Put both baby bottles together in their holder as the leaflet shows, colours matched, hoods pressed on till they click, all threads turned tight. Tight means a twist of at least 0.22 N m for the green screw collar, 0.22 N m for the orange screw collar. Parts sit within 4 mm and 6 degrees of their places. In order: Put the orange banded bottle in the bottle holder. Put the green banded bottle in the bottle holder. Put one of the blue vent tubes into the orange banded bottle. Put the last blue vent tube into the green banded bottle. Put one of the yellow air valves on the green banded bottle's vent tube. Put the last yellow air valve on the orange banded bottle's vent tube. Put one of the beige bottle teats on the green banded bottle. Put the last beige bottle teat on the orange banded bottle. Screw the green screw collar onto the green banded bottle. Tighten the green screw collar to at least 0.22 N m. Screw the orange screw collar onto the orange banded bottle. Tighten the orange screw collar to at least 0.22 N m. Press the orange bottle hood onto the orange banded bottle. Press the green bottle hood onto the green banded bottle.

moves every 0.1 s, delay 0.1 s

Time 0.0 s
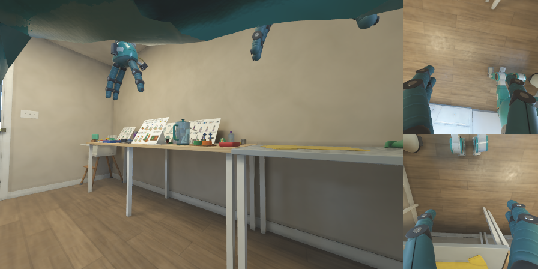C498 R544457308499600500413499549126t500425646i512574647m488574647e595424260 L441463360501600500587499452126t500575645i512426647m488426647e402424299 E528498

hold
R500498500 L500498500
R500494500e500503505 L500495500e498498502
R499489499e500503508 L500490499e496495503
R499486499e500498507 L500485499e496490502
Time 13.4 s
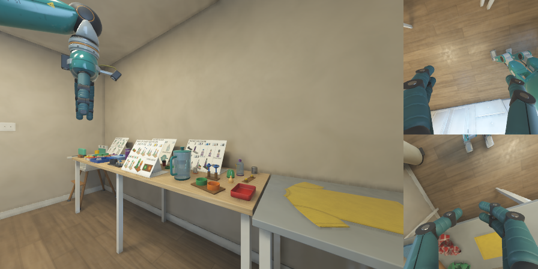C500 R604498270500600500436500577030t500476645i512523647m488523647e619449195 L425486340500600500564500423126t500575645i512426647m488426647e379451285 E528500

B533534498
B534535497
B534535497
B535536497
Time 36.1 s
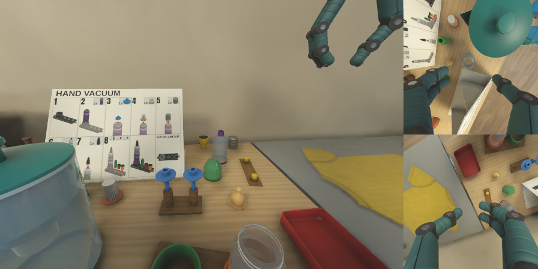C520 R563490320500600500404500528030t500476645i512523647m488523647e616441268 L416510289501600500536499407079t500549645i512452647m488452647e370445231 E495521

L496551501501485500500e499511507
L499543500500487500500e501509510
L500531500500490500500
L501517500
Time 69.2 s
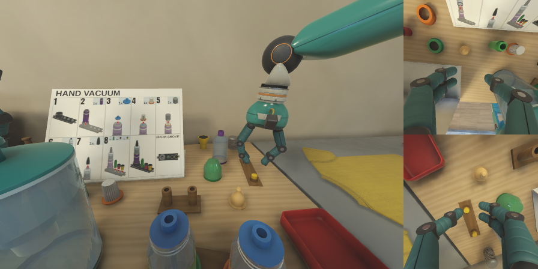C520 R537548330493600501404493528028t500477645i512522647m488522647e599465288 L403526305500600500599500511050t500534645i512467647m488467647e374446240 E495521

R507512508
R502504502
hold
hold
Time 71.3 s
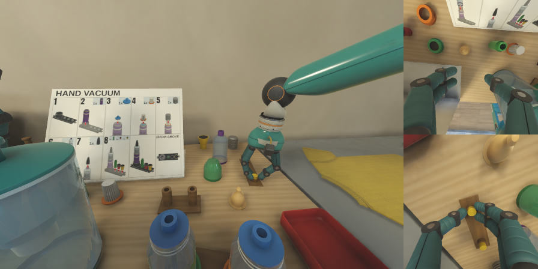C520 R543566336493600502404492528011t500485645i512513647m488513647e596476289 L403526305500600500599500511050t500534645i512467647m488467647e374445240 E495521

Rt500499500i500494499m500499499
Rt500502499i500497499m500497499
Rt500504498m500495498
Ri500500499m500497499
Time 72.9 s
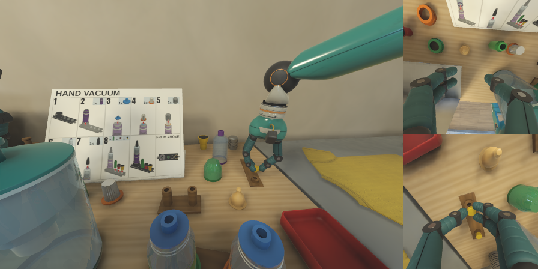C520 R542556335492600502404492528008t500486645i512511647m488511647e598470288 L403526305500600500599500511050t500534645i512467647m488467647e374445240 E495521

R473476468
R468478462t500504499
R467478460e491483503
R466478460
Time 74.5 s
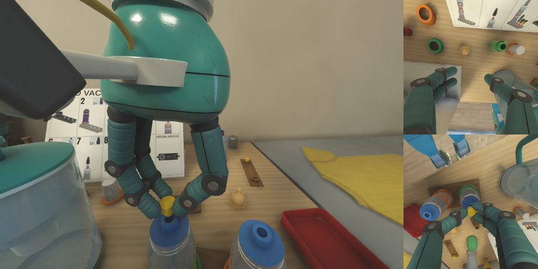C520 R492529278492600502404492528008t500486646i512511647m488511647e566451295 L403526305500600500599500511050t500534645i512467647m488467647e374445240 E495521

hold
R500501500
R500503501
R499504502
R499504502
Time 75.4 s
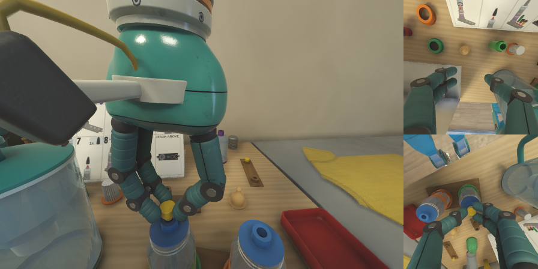C520 R492531279492600502404492528008t500486646i512511647m488511647e566453296 L403526305500600500599500511050t500534645i512467647m488467647e374445240 E495521

R500503500
R500503500
R500503500
R500503500
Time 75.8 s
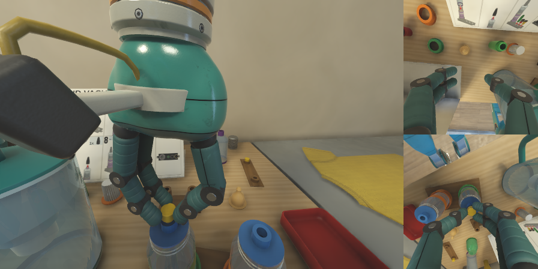C520 R492532279492600502404492528008t500486646i512511647m488511647e566454296 L403526305500600500599500511050t500534645i512467647m488467647e374445240 E495521

R500503500t500505498
R500503500
R500503500
hold
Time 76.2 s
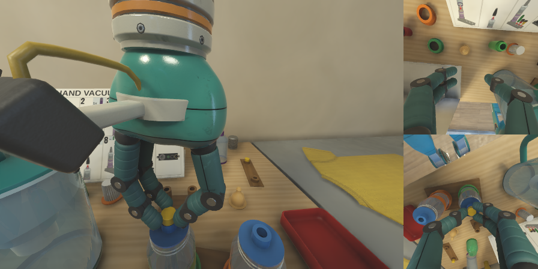C520 R492534279492600502404492528007t500487645i512511647m488511647e566454296 L403526305500600500599500511050t500534645i512467647m488467647e374445240 E495521

R500500500
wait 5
Rt500504499
Rt500502500i500499500m500499500
Rt500499500i500501500m500501500
Rt500498500i500502500m500502500
Rt500497500i500503500m500503500
Rt500496500i500504500m500504500
Rt500492500i500510500m500510500
Rt500494500i500508500
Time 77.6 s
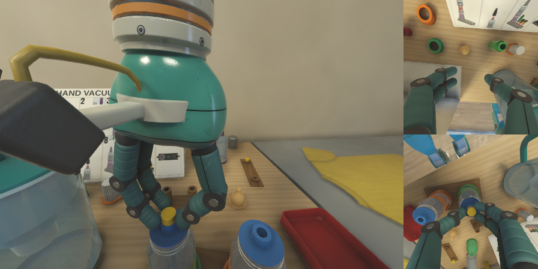C520 R492534279492600502404492528015t500483646i512515647m488515647e566455296 L403526305500600500599500511050t500534645i512467647m488467647e374445240 E495521

Rm500506500
hold
Rt500499500
hold
R500499500
R501491502500499500500
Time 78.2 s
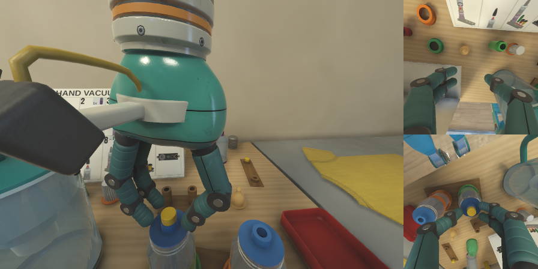C520 R492534279492600502404492528028t500477646i512522647m488522647e566455296 L403526305500600500599500511050t500534645i512467647m488467647e374445240 E495521

R503481506500498500500
R512486520500493500500
R523498537500487499500
R529507547500484499500
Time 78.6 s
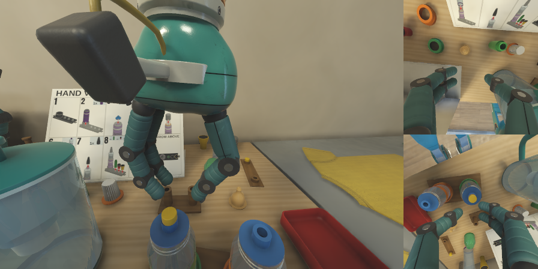C520 R496529285492600502402492521028t500477646i512522647m488522647e570452295 L403526305500600500599500511050t500534645i512467647m488467647e374445240 E495521

R531510551500482500500
R532512552500481500500e528511495
R532513552500481500500e522510495
R532514552500482500500e516512496
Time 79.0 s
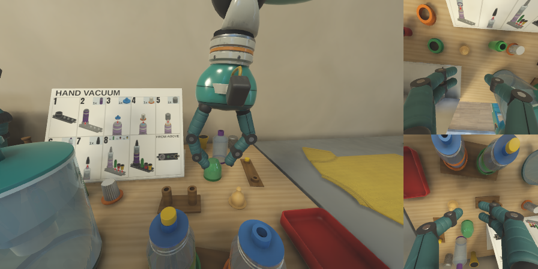C520 R508532305492600500400492497028t500477646i512522647m488522647e584457293 L403526305500600500599500511050t500534645i512467647m488467647e374445240 E495521

R532513552500482500500e510513498
R532514552501481500500e505514500
R531514552501481500500e500515502
R531514552501481500500e493515503
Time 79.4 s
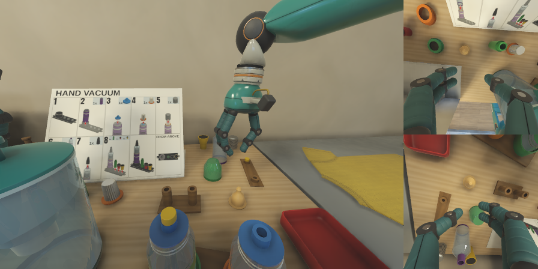C520 R523539328492600497405492470028t500477646i512522647m488522647e589463292 L403526305500600500599500511050t500534645i512467647m488467647e374445240 E495521

R531515551501481500500e487517505
R528515548501482500500e482518506
R526519544501483499500e475521508
R521520536501486499500e472520506
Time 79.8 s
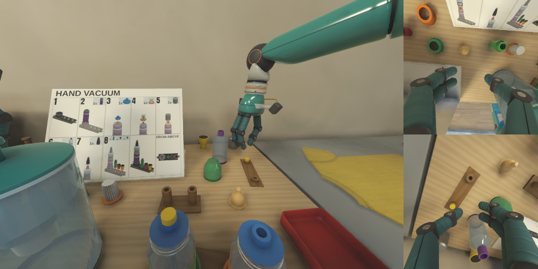C520 R538547352493600494418491443028t500477646i512522647m488522647e584471294 L403526305500600500599500511050t500534645i512467647m488467647e374445240 E495521

R513520525501489500500
R507516514501492500500
R502508506
hold
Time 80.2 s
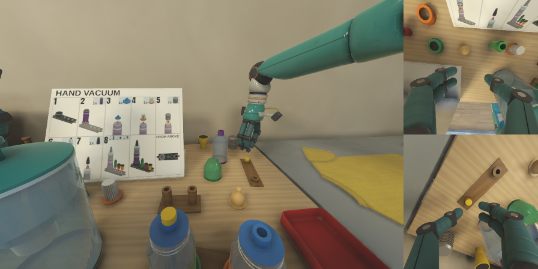C520 R544554361494600494428491431028t500477646i512522647m488522647e572479296 L403526305500600500599500511050t500534645i512467647m488467647e374445240 E495521

hold
R500501500
R501509500
R503517500
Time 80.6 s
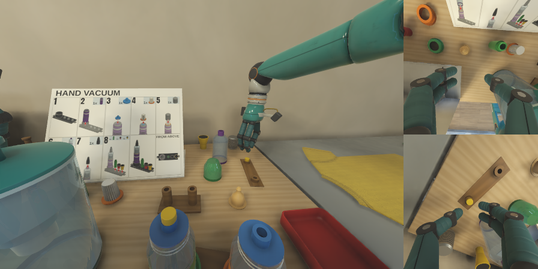C520 R544555362494600495428492431028t500477646i512522647m488522647e572479296 L403526305500600500599500511050t500534645i512467647m488467647e374445240 E495521

R502520501
R501518501
R501516500
R500512500
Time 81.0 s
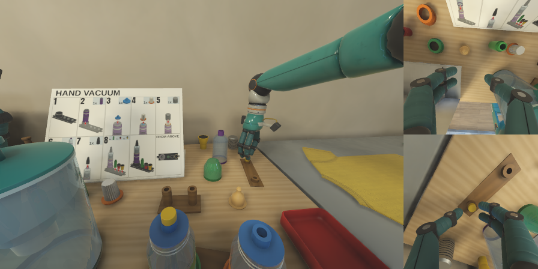C520 R545563361494600494428492431028t500477646i512522647m488522647e569484296 L403526305500600500599500511050t500534645i512467647m488467647e374445240 E495521

R500506501
hold
R500500500
hold
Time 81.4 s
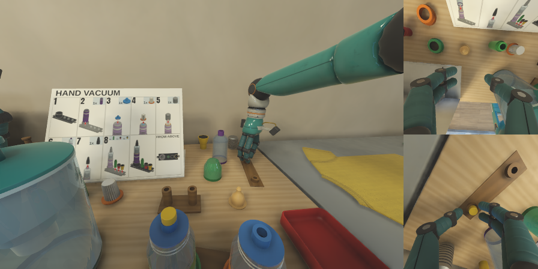C520 R545565362494600494428492431028t500477646i512522647m488522647e567487296 L403526305500600500599500511050t500534645i512467647m488467647e374445240 E495521

hold
Rt500505500i500495500m500495500
Ri500494500m500494500
Rt500506500m500494500
Rt500506500i500494500m500494500
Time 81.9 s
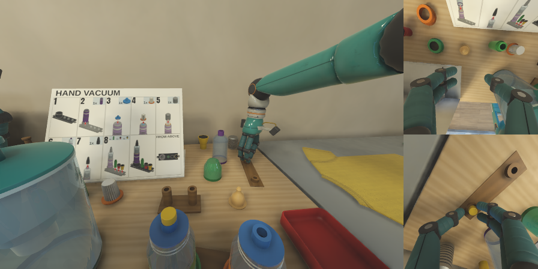C520 R545565362494600494428492431022t500480646i512519647m488519647e568487296 L403526305500600500599500511050t500534645i512467647m488467647e374445240 E495521

Rt500505500i500494500m500494500
Rt500505500i500494500m500494500
Rt500505500i500494500m500493500
Rt500501499i500498499m500498499
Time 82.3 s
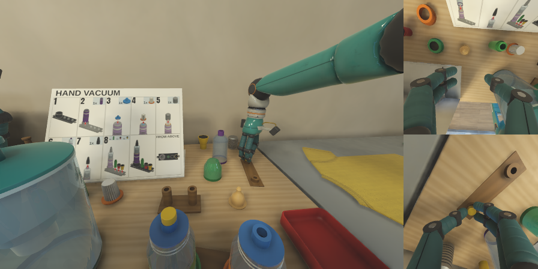C520 R545565362494600494428492431009t500486646i512512647m488512648e568486296 L403526305500600500599500511050t500534645i512467647m488467647e374445240 E495521

Rt500504498i500496498m500496498
Rt500505497
Rt500506498m500496498
Ri500496499
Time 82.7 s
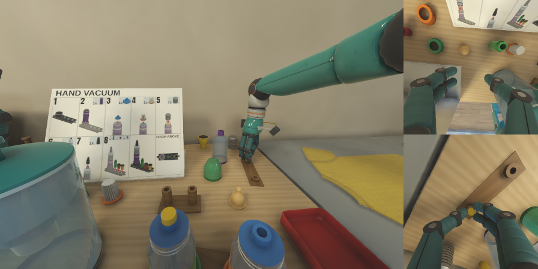C520 R545565362494600494428492431007t500487645i512511647m488511647e568486296 L403526305500600500599500511050t500534645i512467647m488467647e374445240 E495521

hold
hold
R500499500
R500497500
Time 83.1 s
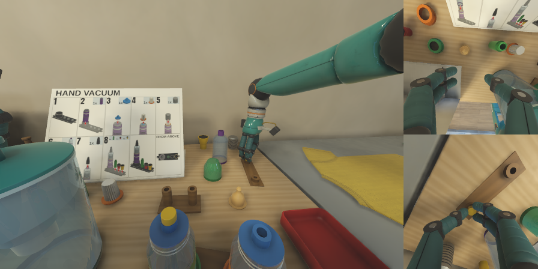C520 R545565362494600494428492431007t500487645i512511647m488511647e568486296 L403526305500600500599500511050t500534645i512467647m488467647e374445240 E495521

R500494500
R500492500
R500489500
R500485499500499500500
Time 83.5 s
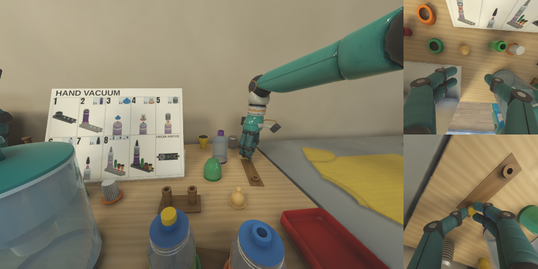C520 R545563362494600495428492431007t500487646i512511647m488511647e569485296 L403526305500600500599500511050t500534645i512467647m488467647e374445240 E495521

R500478495501496499500
R500474488501492499500e526477498
R502475478501486499500e535474495
R502477468501481499500e539475491
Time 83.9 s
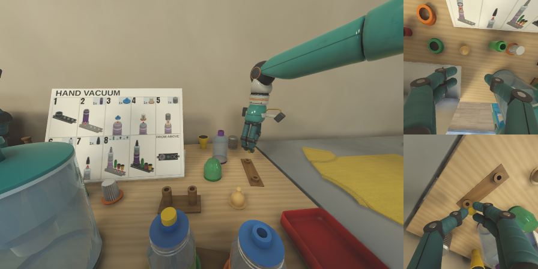C520 R545553358496600496434494425007t500487646i512511647m488511647e577478295 L403526305500600500599500511050t500534645i512467647m488467647e374445240 E495521

R503479461502477498500
R502476457503474498500
R502479457502475499500
R502483465501480499500
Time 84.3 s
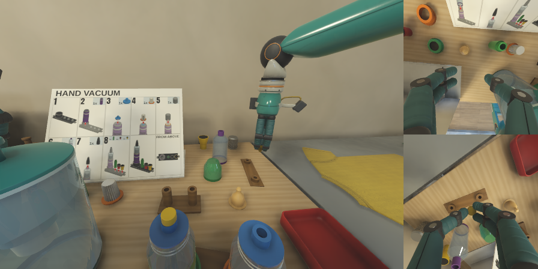C520 R546543341500600499465499406007t500487646i512511647m488511647e594468290 L403526305500600500599500511050t500534645i512467647m488467647e374445240 E495521

R501489477500486499500
R500495489
hold
hold
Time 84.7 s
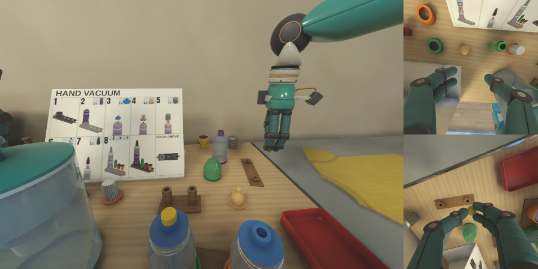C520 R547539332501600500481501402007t500487646i512511647m488511647e602463286 L403526305500600500599500511050t500534645i512467647m488467647e374445240 E495521

hold
B500502498
B499506495
B498510491
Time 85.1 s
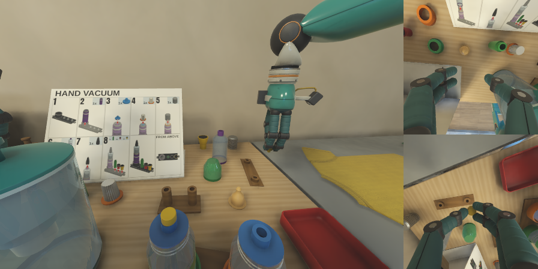C520 R546539333501600500480500402007t500487646i512511647m488511647e602463286 L403526305500600500599500511050t500534645i512467647m488467647e374445240 E495521

B497515487
Ri500495498m500498500 B497519484
B496523481
B496526478
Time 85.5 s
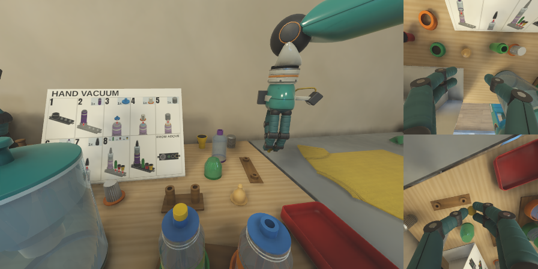C520 R546539333501600500480500402007t500487645i512511647m488511647e602463287 L403526305500600500599500511050t500534645i512467647m488467647e374445240 E495521

B495529475
Ri500496498 B495532472
Rt500504499 B495534470
B494536469
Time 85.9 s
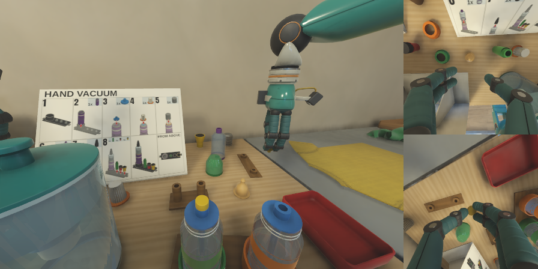C520 R546539333501600500480500402007t500487645i512511647m488511647e602463288 L403526305500600500599500511050t500534645i512467647m488467647e375445239 E495521

B494537468
B494537468
B494537468
B494537469
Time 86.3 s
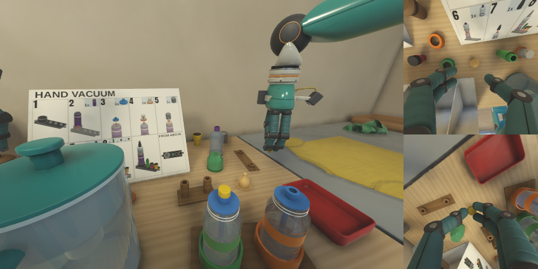C520 R546539333501600500480500402007t500487646i512511647m488511647e603463288 L403526305500600500599500511050t500534645i512467647m488467647e375445239 E495521

B495535470
B495534471
B495532472
B495529474
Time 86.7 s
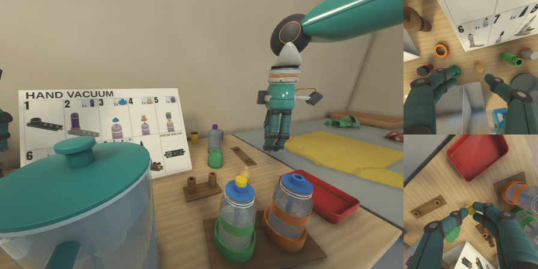C520 R546539333501600500480500402007t500487646i512511647m488511647e603463287 L403526305500600500599500511050t500534645i512467647m488467647e375445239 E495521

B496526478
B496522481
B497518484
B498514487
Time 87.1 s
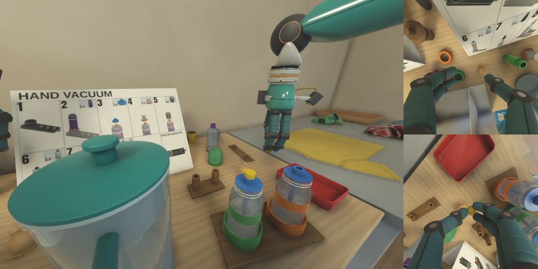C520 R547539333501600500480500402007t500487646i512511647m488511647e602463287 L403526305500600500599500511050t500534645i512467647m488467647e375445240 E495521

B498510491
B499506495
hold
hold
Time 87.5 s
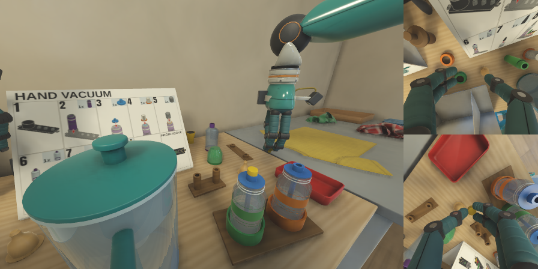C520 R547539333501600500480500402007t500487646i512511647m488511647e602463286 L403526305500600500599500511050t500534645i512467647m488467647e374445240 E495521

R501489495499500500500
R502478486498500501500
R503477472498500501500
R503483461497500501500
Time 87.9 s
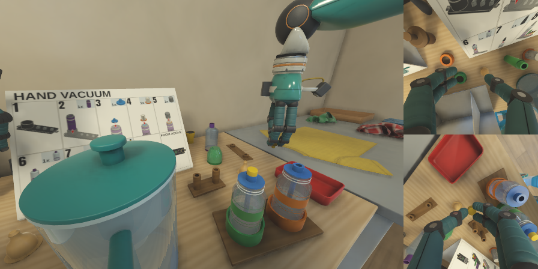C521 R547534330500600499480499402007t500487646i512511647m488511647e604461284 L403526305500600500599500511050t500534645i512467647m488467647e374445240 E495521

R504490458496500501500
R505496459496500500500e516492486
R504499466497500500500t500505498m500497499e513493488
R502500475498500501500i500496499
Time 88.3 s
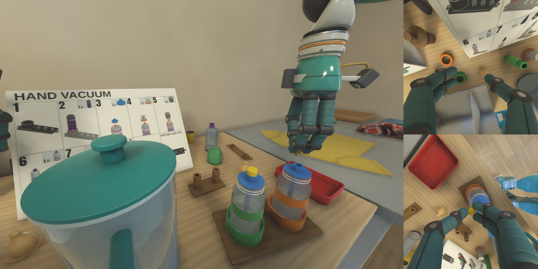C520 R548529310499600494480494402007t500487646i512511647m488511647e612457278 L403526305500600500599500511050t500534645i512467647m488467647e374445240 E495521

R501501486
R501500496499500500500
R500500500t500505498
R500500500499500500500
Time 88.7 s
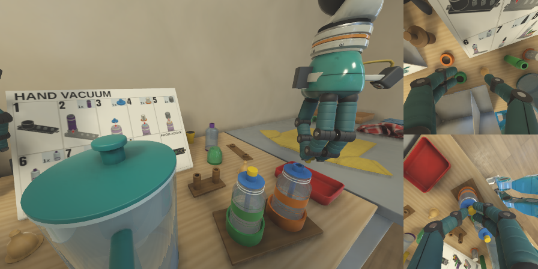C520 R549529305498600493480493402007t500487646i512512647m488511647e614456275 L403526305500600500599500511050t500534645i512467647m488467647e374445240 E495521

R500500500
R499500501
R496500503
R493500505
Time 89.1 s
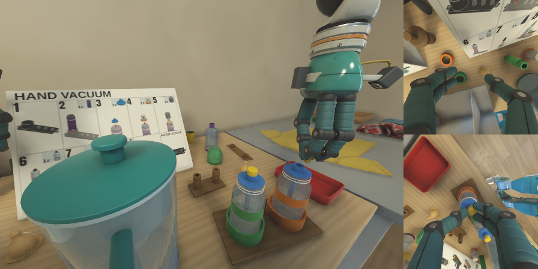C520 R548529305498600492480492402007t500487646i512512647m488511647e614456276 L403526305500600500599500511050t500534645i512467647m488467647e374445240 E495521

R495500504
hold
hold
hold
R499502500
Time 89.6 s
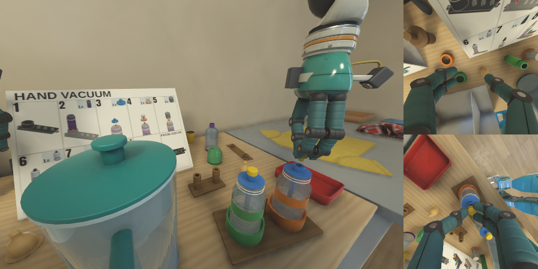C520 R547529307498600492480492402007t500487646i512512647m488511647e613457277 L403526305500600500599500511050t500534645i512467647m488467647e374445240 E495521

R498505500
R498505500
R499504500
R500503500
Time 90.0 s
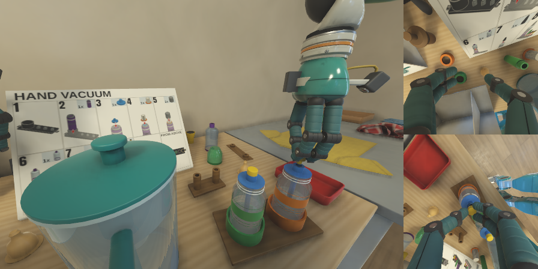C520 R546530307498600492480492402007t500487646i512512647m488511647e612457278 L403526305500600500599500511050t500534645i512467647m488467647e374445240 E495521

R501503500
R500503500
R500502500
R500502500
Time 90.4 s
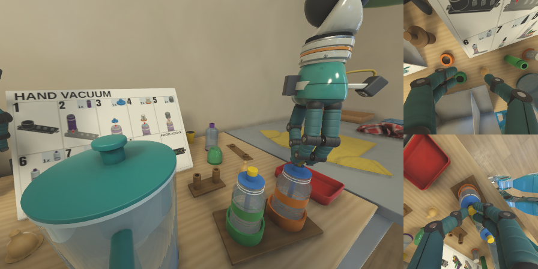C520 R546532307498600492480492402007t500487646i512512647m488511647e612458278 L403526305500600500599500511050t500534645i512467647m488467647e374445240 E495521

R500503500
R500504500
R500504500
R500503500
